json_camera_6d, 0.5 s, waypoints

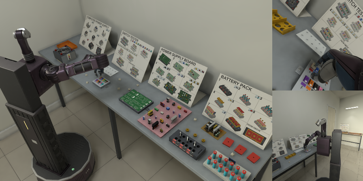R -301 -126 1996, -4 82 57, 74 -36 57, 12, tips 12 22 104, 13 57 106, 5 36 62, -8 34 55, -17 33 50. Base. Camera 1210, -6 -77 -64
{"arm": {"position": [-0.301, -0.126, 1.996], "rotation": [-0.673, -0.442, 0.593, 0.738, -0.358, 0.571], "gripper": 0.012, "thumb": [0.012, 0.022, 0.104], "index": [0.013, 0.057, 0.106], "middle": [0.005, 0.036, 0.062], "ring": [-0.008, 0.034, 0.055], "little": [-0.017, 0.033, 0.050]}, "base": [0.000, 0.000, 0.000]}

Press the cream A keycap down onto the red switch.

{"arm": {"position": [-0.300, -0.113, 2.006], "rotation": [-0.673, -0.442, 0.593, 0.739, -0.358, 0.571], "gripper": 0.012, "thumb": [0.013, 0.022, 0.104], "index": [0.013, 0.057, 0.106], "middle": [0.005, 0.036, 0.063], "ring": [-0.008, 0.034, 0.055], "little": [-0.017, 0.032, 0.050]}, "base": [0.000, 0.000, 0.000]}
